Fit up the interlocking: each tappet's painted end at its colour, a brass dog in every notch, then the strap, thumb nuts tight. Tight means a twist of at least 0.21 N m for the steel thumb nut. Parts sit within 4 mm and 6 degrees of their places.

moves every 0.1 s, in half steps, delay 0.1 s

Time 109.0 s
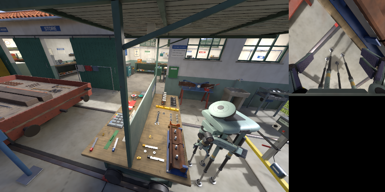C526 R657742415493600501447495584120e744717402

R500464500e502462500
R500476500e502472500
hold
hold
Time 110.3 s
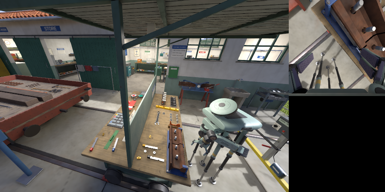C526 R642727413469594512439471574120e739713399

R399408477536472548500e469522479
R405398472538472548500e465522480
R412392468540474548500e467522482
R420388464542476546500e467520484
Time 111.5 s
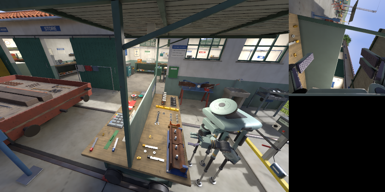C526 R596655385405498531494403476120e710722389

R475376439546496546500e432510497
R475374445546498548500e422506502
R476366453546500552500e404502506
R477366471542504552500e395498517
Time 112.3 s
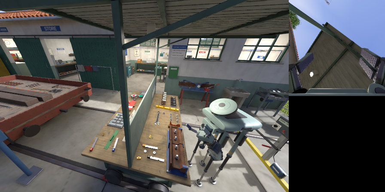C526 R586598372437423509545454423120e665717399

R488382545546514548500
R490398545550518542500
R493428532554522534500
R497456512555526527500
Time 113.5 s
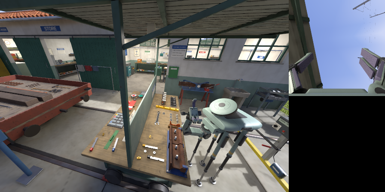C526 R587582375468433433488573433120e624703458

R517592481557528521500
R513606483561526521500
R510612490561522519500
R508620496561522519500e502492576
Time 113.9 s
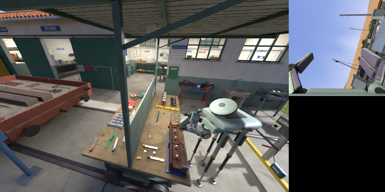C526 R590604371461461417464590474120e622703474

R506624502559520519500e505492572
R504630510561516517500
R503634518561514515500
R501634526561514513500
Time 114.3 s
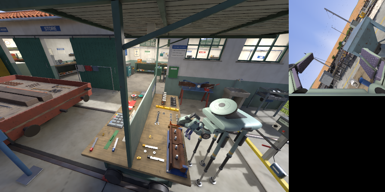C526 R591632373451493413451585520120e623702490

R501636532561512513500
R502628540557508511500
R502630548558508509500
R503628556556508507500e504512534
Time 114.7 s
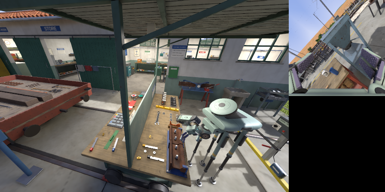C526 R591661381443524422447562558120e626701502

R505620560554506505500e497522526
R507622566556504503500e506512534
R511618574558502503500
R514612579556502501500
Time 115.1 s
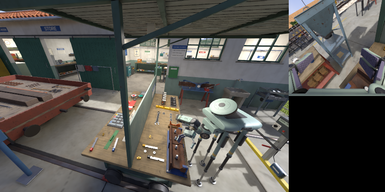C526 R593688395438550440447530579120e628704510

R514598575548502500500
R511574560538500498500
R508546540526500497500
R505522520514500497500
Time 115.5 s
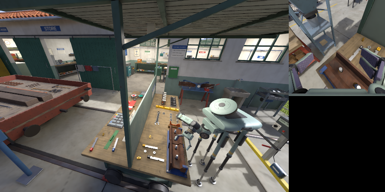C526 R595707409437566459447503585120e631703517

hold
hold
hold
hold
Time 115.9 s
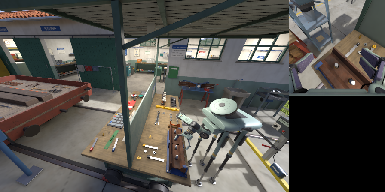C526 R596709411438568462447500585120e632703517

B500499502
B502494507
B503489513
B503488513
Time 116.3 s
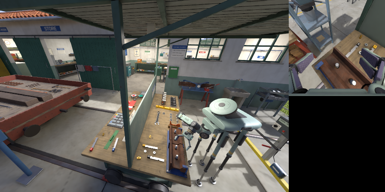C526 R597709410439568460446500584120e630703517

hold
hold
hold
hold
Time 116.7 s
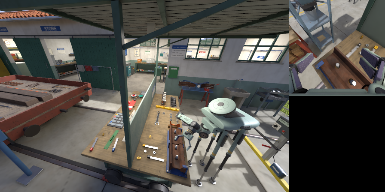C526 R597709409439568460445500583120e629703517

hold
R490506506506496500460
R479512513512492499460
R465522524520486497460
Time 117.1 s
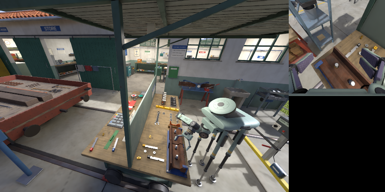C526 R595710411441570461442497582116e629704518

R452530534530478497460
R436538543536470494460
R426544549540464492461
R420550554544460492500
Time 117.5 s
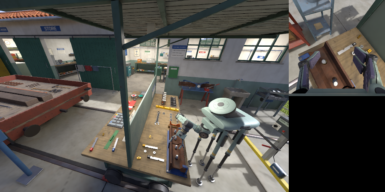C526 R581718420452582469426481564083e628708519

R420550554542458490500
R420548554539458488500
R419548556537456488500
R420546554535454488500
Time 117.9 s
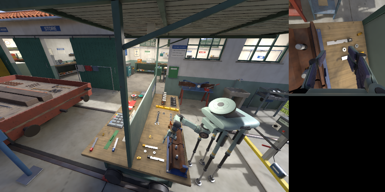C526 R564729432468593482408474529062e624710514

R426544551533456486500
R434538545527462487500
R446532537522468489500
R463522526516476491500
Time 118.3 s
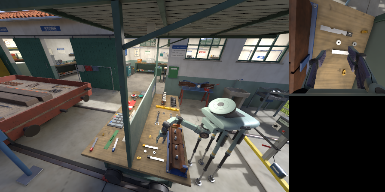C526 R549738442483598493402483497062e620712504

R475512515510484496500
R488504505
R496500502
hold
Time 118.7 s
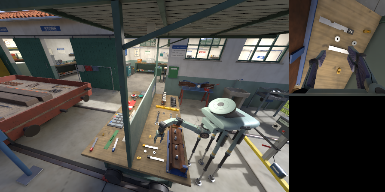C526 R546739444486599496402485489062e619712500

hold
hold
hold
B504501505
B516504518
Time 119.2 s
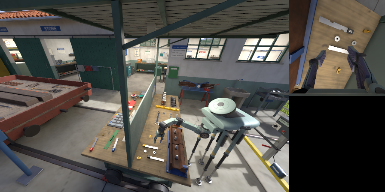C526 R546739443485599496402485489062e619712500

B531509534
B541512543
B541512544
B533510536
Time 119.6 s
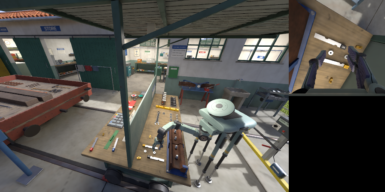C526 R538739411486599495404485477062e604712476

B516505518
R504494504500500500500
hold
hold
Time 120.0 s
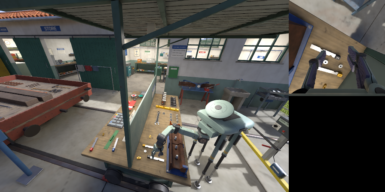C526 R537739403486599495405485474062e600712469

hold
hold
hold
B500501498
B499506491
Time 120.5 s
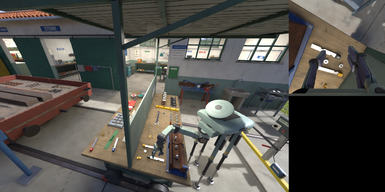C526 R537739403486599495405485474062e600712470

B497515478
B495525464
B494531455
B493534451
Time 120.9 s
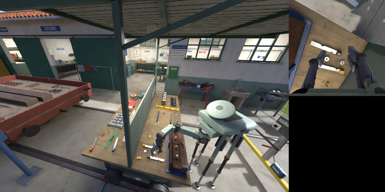C526 R535739412486599496403485482062e604712474

B493535449
B494532452
B495527460
B496520471
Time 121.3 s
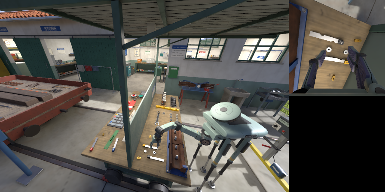C526 R534739430485599498401485496062e612712481

B498510485
hold
hold
hold
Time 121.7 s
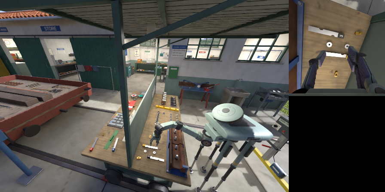C526 R534739435485599498401485501062e613712482

hold
hold
hold
R502500508502492500500
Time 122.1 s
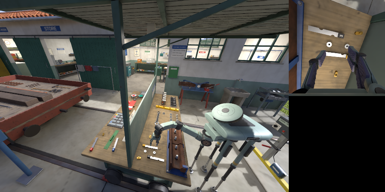C526 R534739435485599498401485500062e613712482

R507500518502482498500
R513500529504472496500
R516502541506462496500
R520502549508452496500
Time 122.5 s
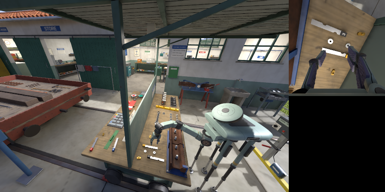C526 R536739440488599499403488480062e615712487

R522502553508446496500
R520502549506450496500
R518502545504456494500
R513502531504468496500e515488519
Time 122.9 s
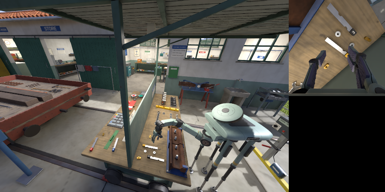C526 R541740451491600499417492445062e618713494

R509500520502480498500e515480513
R504498508500490498500
hold
hold
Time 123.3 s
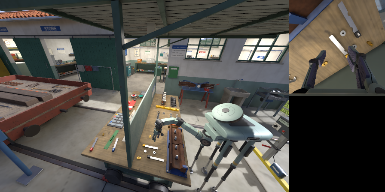C526 R542740454493600499423494437062e620711496

hold
B501500500
B508505501
B520515502
R496504498 B531523502
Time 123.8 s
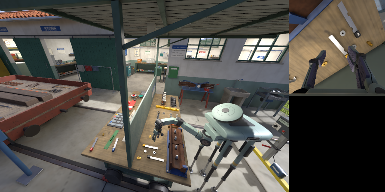C526 R540739452492600498423493437062e617711493

B537527503
B534525503
B525519502
B512510500
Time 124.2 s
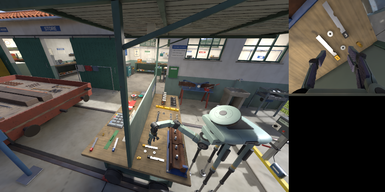C526 R525740439493600499423494436062e602711481

hold
hold
hold
hold
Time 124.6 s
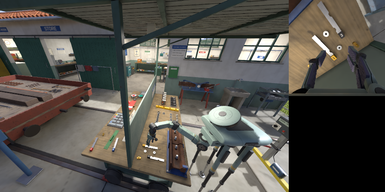C526 R524739438493600499423494436062e602711481

hold
hold
R508504506502492500500
R517508511504482500500
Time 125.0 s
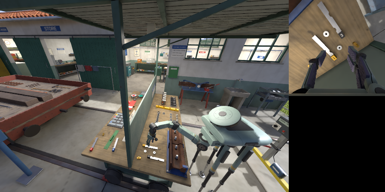C526 R524740438493600499424494436062e602711481

R527510521508468500500
R535512526510456500500
R541514528510446498500e530494539
R543512530510440494500e534484534
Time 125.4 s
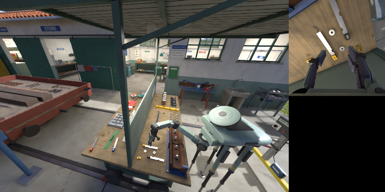C526 R530742442493600503444498417062e607711489

R537504526506442492500e525492527
R529496519502442490500
R506476502489446486500
R483460485477456485500
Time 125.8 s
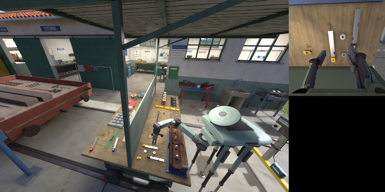C526 R538742447497600503485503401062e610710492

R461476484475480485500
R452510496479502487500
R467554520494514494500e494510498
R492586540510520504500e526512541
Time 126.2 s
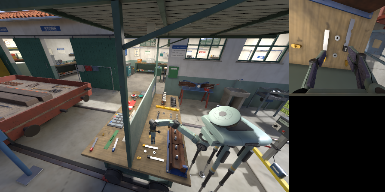C526 R530740445508599487495487401062e604713486

R506592550516520507500
R510584546516516507500
R508562534512512507500
R507540522508508506500
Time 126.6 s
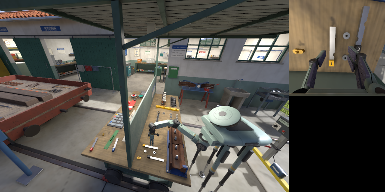C526 R531759455502600497483498401062e610717496

R502518510504504502500
hold
hold
hold
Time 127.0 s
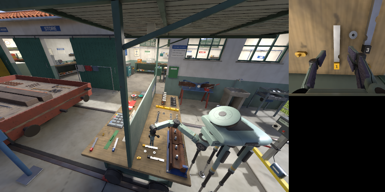C526 R531763457500600500480500402062e611718497

R486514503500500500480
R470530507
R460540508
R456544508
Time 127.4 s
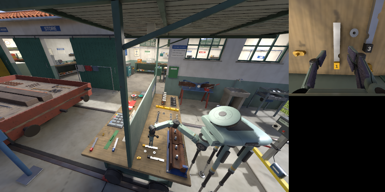C526 R527767458500600500480500402055e607721494

R460544508
R468542505
R482538503
R492534502
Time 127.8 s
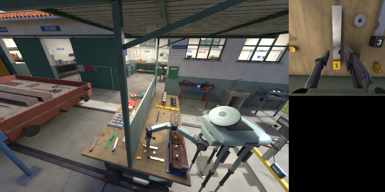C526 R519777460501600500480500402042e603726490

R496530500
R500526500
R500516500
R500506500
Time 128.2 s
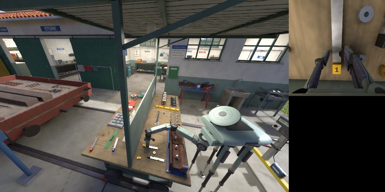C526 R519783460500600500480500402042e603729491

hold
R500500500500502500460
R500500500500502500460
R500500500500500500460
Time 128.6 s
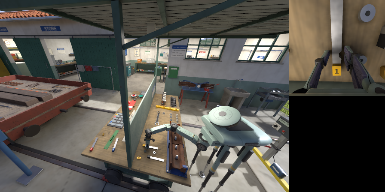C526 R519783460500600500479500402037e603729491

R500500500500500500463
hold
hold
hold
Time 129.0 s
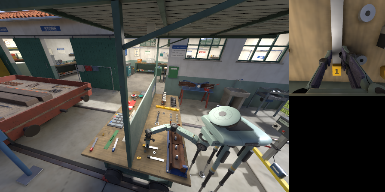C526 R519783460500600500480500402026e603729491

hold
hold
hold
R500478500
R500452500
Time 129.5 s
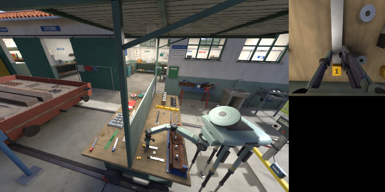C526 R518782460500600500480500402026e603728491

R502420498500504504500
R506396496500512506500
R512392491501528512500
R515402487499544520500
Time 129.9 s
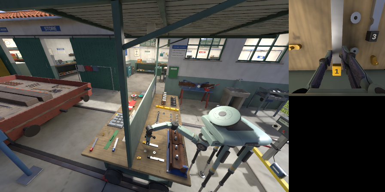C526 R519763459495600501469499405026e606718491

R521414483495554524500
R521424481491558526500
R521436481487558527500
R521442481485556527500
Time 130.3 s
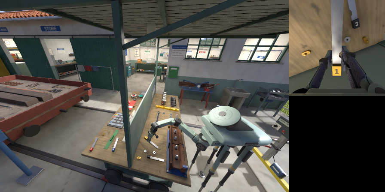C526 R524747455474597502434484427026e616709498

R521444481481556525500e533488524
R521442481479556523500e525504523
R523442481475556523500
R523444483473554523500
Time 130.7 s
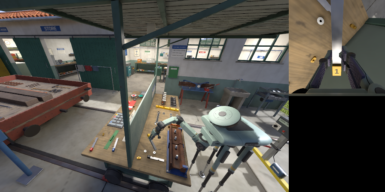C526 R528736451457590503415461464026e622707503

R523442481469552521500e515508515
R523442481467552522500e507516514
R523444481465552520500e512498509
R523442481465550518500
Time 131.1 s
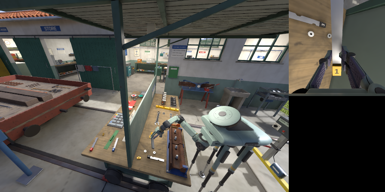C526 R533724447444583503418444511026e626707506

R525440479461550518500
R525440479457550516500
R523440481457548514500e502500500
R523440481457546514500e488512497
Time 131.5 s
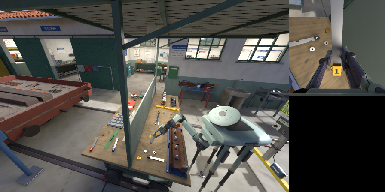C526 R538711442435576502438446556026e628704506

R523442479455546512500e492502496
R525440479452546510500
R527440479452544510500
R525442479452542508500
